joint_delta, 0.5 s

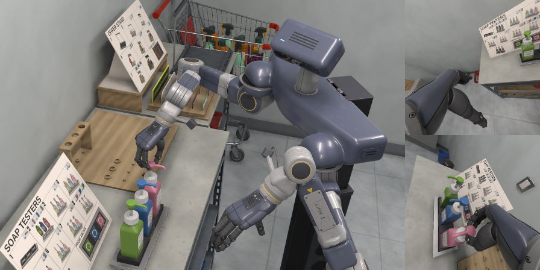R joints 55 85 -78 118 67 -75 39, 451 -139 239, 1 -1 -100, 92 40 0, 20, tips 14 27 124, 24 62 125, 6 64 124, -10 43 56, -22 41 51. L joints 80 81 -31 116 87 -115 26, 348 351 381, 0 0 -100, -100 0 0, 96, tips 15 12 123, 21 -106 124, 4 -106 125, -13 -107 122, -28 -104 102. Torso joints 639. Base. Camera 745 1159 1286, -27 -77 -57, -95 29 6

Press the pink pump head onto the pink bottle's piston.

R494498495503482488538485t504527491i498488496m500488495r500500500l500500500 L499501499499499500500500 B500500500
